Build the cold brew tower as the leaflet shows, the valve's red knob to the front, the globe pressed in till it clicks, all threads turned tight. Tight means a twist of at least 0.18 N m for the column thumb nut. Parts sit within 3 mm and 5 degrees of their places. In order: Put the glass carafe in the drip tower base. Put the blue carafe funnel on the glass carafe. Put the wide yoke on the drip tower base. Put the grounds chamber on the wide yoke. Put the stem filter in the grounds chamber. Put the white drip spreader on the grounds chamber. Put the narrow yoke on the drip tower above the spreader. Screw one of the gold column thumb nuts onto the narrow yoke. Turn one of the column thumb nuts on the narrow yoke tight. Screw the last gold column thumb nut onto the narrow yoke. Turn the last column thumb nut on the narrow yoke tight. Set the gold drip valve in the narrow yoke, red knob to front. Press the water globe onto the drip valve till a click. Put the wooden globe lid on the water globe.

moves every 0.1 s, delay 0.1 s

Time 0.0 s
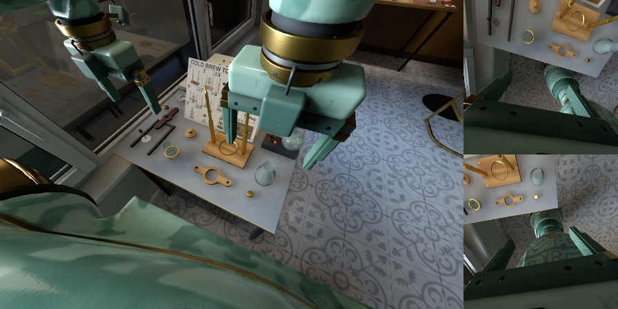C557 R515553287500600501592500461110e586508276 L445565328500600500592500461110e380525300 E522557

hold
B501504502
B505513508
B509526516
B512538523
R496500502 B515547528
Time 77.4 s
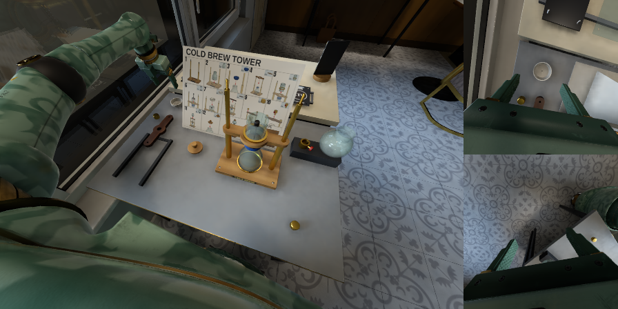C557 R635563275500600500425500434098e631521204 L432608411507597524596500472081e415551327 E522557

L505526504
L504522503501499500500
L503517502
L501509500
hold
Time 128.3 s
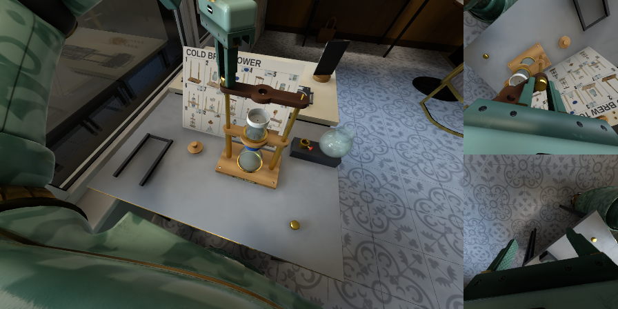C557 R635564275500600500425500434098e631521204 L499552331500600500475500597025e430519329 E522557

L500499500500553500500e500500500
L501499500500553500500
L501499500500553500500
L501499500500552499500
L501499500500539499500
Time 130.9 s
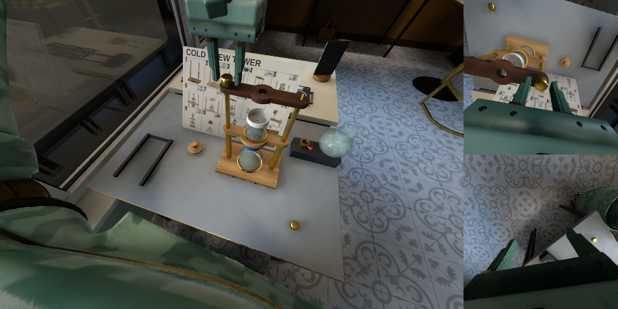C557 R635563275500600500425500434098e631521204 L499552331500600499401500514038e427500321 E522557

L500499499500448500500
L500499499500448500500
L499499499500447500500e502488492
L499499500500447500500e500497498
L500500500500447500500e500500500
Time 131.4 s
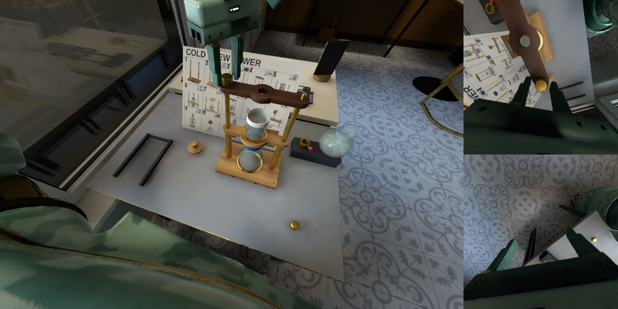C557 R635563275500600500425500434098e631521204 L499552331500600500434500425038e428494317 E522557

L500500500500447500500e501499500
L500499499500447501500e502499500
L499499499500447500500e500501501
L499500499500447500500e499501500
L499500500499447500500e500500500
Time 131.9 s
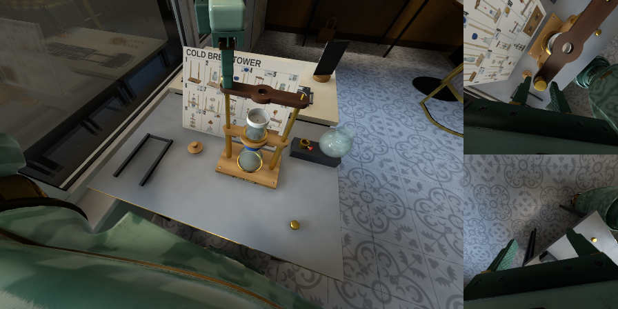C557 R635564275500600500425500434098e631522204 L499552332500600500526500403038e428494317 E522557

L500499500499447500500e500501501
L500499499500447500500e500500500
L500500499500448500500e500499499
L500500500500448500500e500500500
L500499500500461500500e499501501
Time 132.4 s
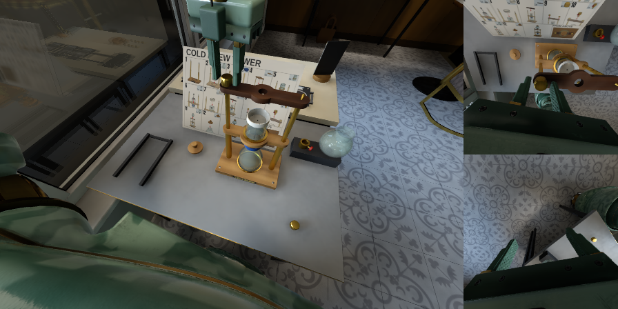C557 R635564275500600500425500434098e631521204 L499552331500600499595500468038e428493317 E522557

L499499499500481500500
hold
L500500499500500500462
hold
hold
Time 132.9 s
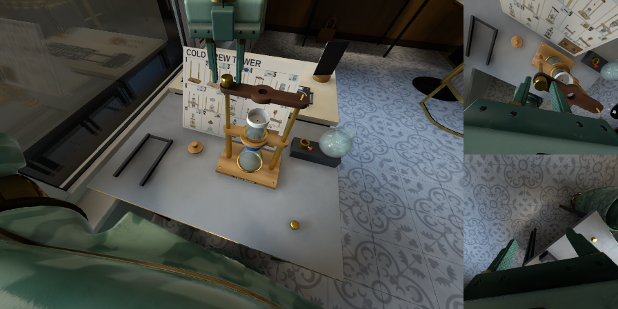C557 R635564276500600500425500434098e631522204 L499552331500600500600500494025e428494317 E522557

hold
hold
L500499500500514500500
L500499500500535500500
L500499500500549500500
L500499500500553499500
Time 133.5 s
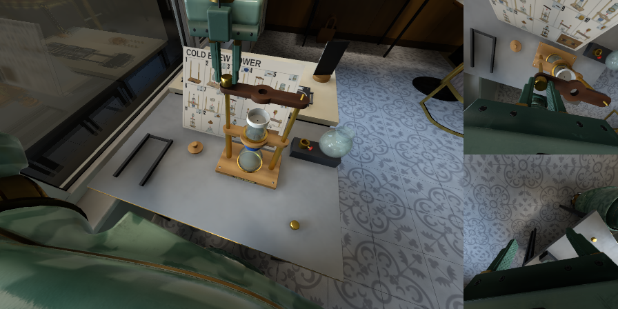C557 R635564275500600500425500434098e631521204 L499552331500600499592500461025e428498320 E522557

L500499500500553499500
L500500500500553499500
L500500500500553499500
L500500500500553499500
L499500500500553500500
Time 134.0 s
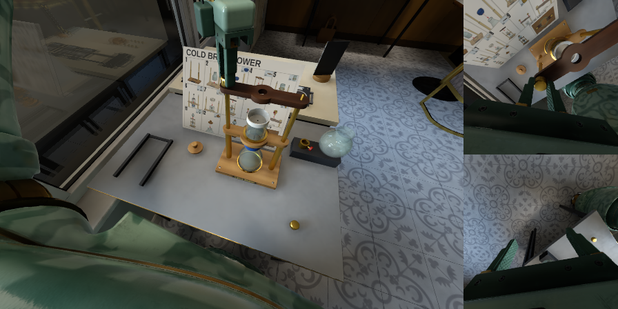C557 R635564276500600500425500434098e631522204 L499552331500600499518499402025e428508325 E522557

L499500500500553500500
L500500500500553500500
L500500500500553499500e505521508
L500500500500553499500
L500500500500553499500e501509503
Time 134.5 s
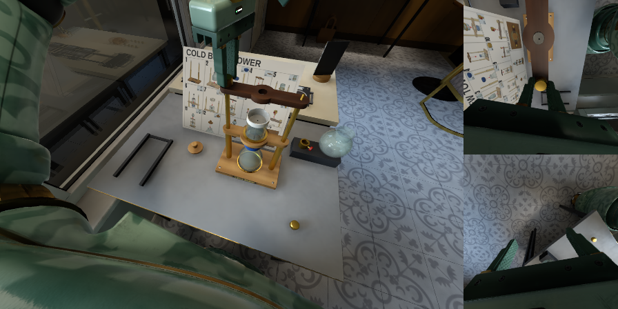C557 R635564275500600500425500434098e631521204 L499552331500600499428499431025e430518329 E522557

L500500500501553499500e501503501
L500500500501553500500e500500500
L500500500501553500500e500500500
L500500500500553499500e500500500
L500500500500553499500e500500500
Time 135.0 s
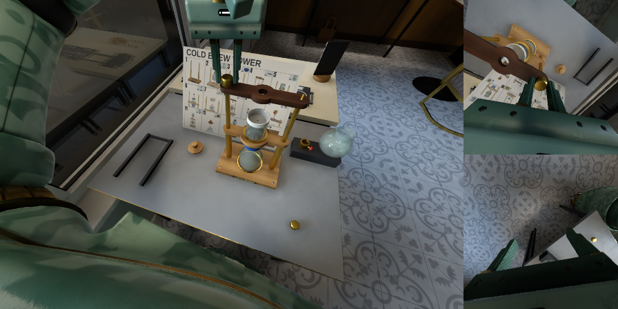C557 R635564275500600500425500434098e631522204 L499552331500600500402500522025e430518329 E522557

L500500500500553500500e500500500
L500499500500553500500e500500500
L500499500500553499500e500500500
L500499500500553499500e500500500
L500499500500553499500e501503501
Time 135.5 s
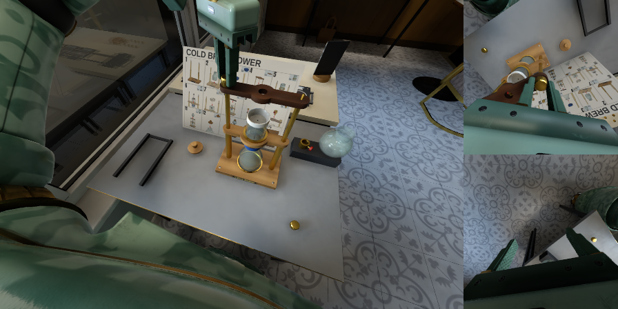C557 R635563275500600500425500434098e631521204 L499552331500600500465500594025e430518329 E522557

L500499500500553499500e500504501
L500499500500554500500
L500499500500554500500
L500499500500553500500
L500499500500539499500
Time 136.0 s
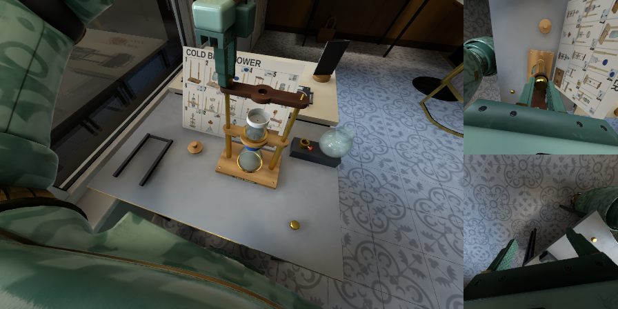C557 R635564275500600500425500434098e631521204 L499552331500600500559500581025e432524331 E522557

L500499500500518499500
hold
hold
L500499500500500500513
hold
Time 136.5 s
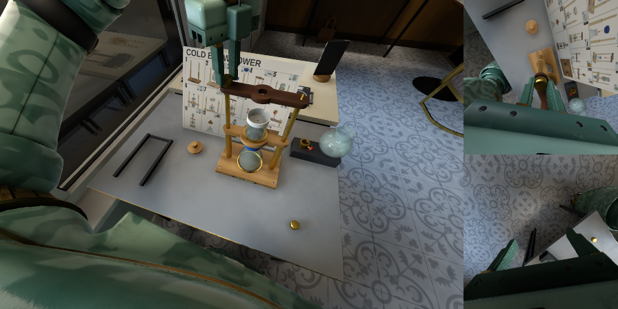C557 R635564275500600500425500434098e631521204 L499552331500600499578500563027e433526331 E522557

L500500499
hold
L500500499500495500500
L500499500500476500500
L499499500500457500500
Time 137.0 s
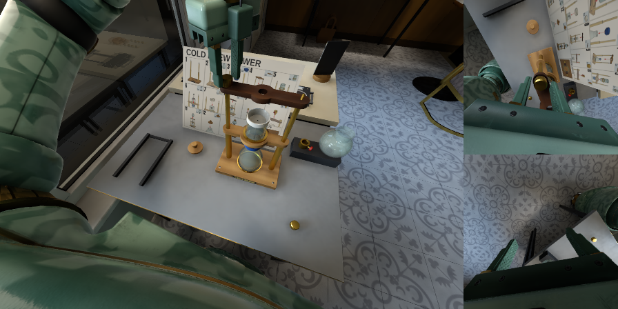C557 R635564275500600500425500434098e631521204 L499552331500600499568501574037e432524331 E522557

L499499499500448500500
L499499499500447500500
L500499499500447500500
L500499500501447500500
L500499500501447500500
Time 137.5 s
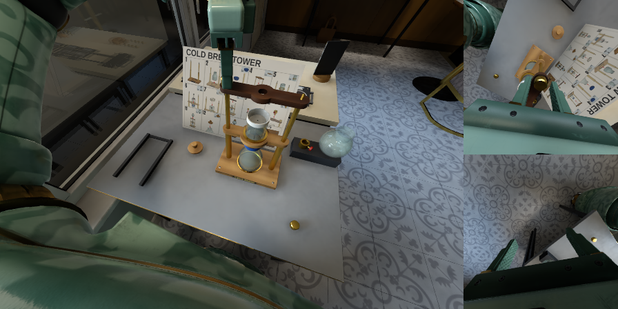C557 R635564275500600500425500434098e631521204 L499552331500600500476500597037e429514328 E522557

L499499499500447500500
L499499499500447500500
L500499500500448500500
L500499500500448500500
L500499499500447500500e498480489
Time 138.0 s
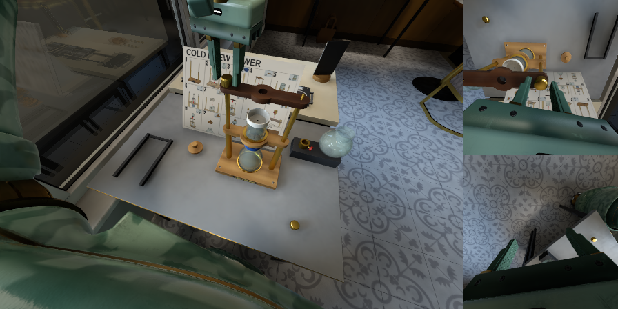C557 R635564275500600500425500434098e631521204 L499552332500600499406500534037e428504323 E522557

L500499499500447500500
L499499499500447500500
L499499500500447500500e500480487
L500499500500448500500e502483489
L500498499500448500500e501493495
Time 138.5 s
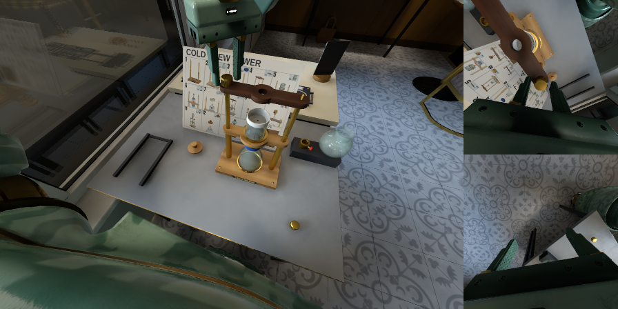C557 R635564275500600500425500434098e631521204 L499552332500600499420500440037e428494317 E522557

L500499499500447500500e499499499
L499500500500447500500e500500500
L499499500500447500500e500500500
L500499499500447500500e500500500
L500500499500447500500e500500500
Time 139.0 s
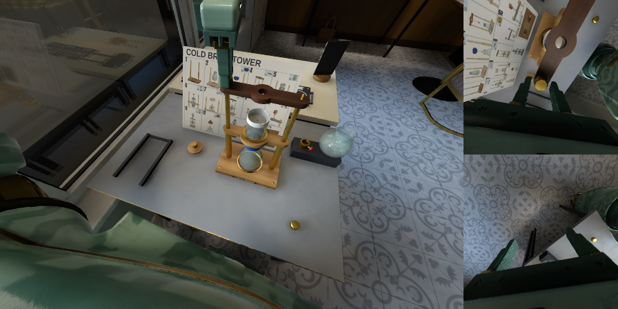C557 R635564275500600500425500434098e631521204 L499552331501600500506500400037e428494317 E522557

L500500499500447500500e501500500
L499500499499447500500e501500500
L500499500499447500500e501499500
L500499500500447500500e500501501
L500499499500447500500e501501501
